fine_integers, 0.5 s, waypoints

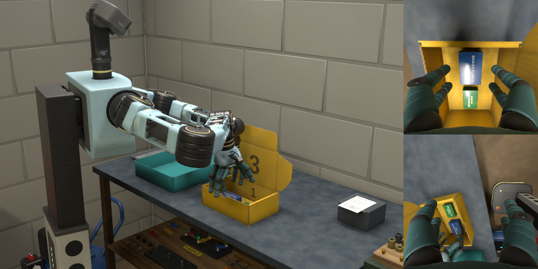R 377 -276 1026, 18 1 -98, -98 0 -18, 112, tips 19 -67 131, 19 67 131, -19 66 131, -19 -66 131. L 483 -76 930, -2 9 -100, 97 26 1, 71, tips 19 43 131, 19 -43 131, -19 -44 131, -19 43 131. Base. Camera -387 -1575 1669, 43 85 -30, 89 -45 -1
37727,-27635,102575,-21259,21245,-1845,11170,1871,-6653,13092,1857,6656,13091,-1857,6644,13054,-1857,-6643,13060,48332,-7581,93048,-18708,-24408,-887,7073,1857,4349,13109,1857,-4344,13126,-1857,-4353,13116,-1857,4337,13120,0,0,0

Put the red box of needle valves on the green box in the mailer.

37721,-27640,102586,-21269,21256,-1873,11170,1870,-6649,13096,1857,6624,13047,-1857,6637,13060,-1857,-6635,13067,44303,2109,97637,-16899,-24977,-1215,7110,1857,4347,13110,1857,-4437,13120,-1857,-4407,13111,-1857,4392,13109,-2,2,1
